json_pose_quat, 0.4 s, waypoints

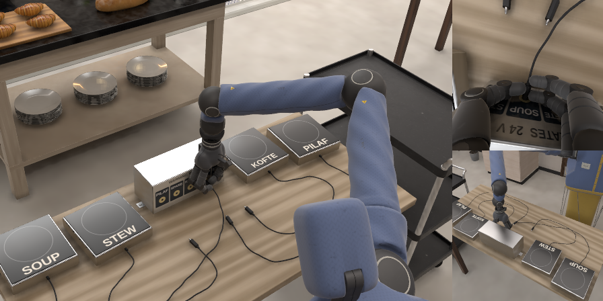R 759 -519 46, 1 -1 -100, 7 100 -1, 4, tips 0 -14 158, 15 12 160, -15 12 160. Camera -129 580 1371, 46 -62 -64, -77 -64 6
{"arm": {"position": [0.759, -0.519, 0.046], "rotation": [0.003, 0.035, 0.999, -0.003], "gripper": 0.004, "thumb": [0.000, -0.014, 0.158], "index": [0.015, 0.012, 0.160], "middle": [-0.015, 0.012, 0.160]}}

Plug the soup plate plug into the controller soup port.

{"arm": {"position": [0.759, -0.518, 0.045], "rotation": [0.003, 0.042, 0.999, -0.001], "gripper": 0.021, "thumb": [0.000, -0.025, 0.160], "index": [0.015, 0.022, 0.160], "middle": [-0.015, 0.022, 0.160]}}
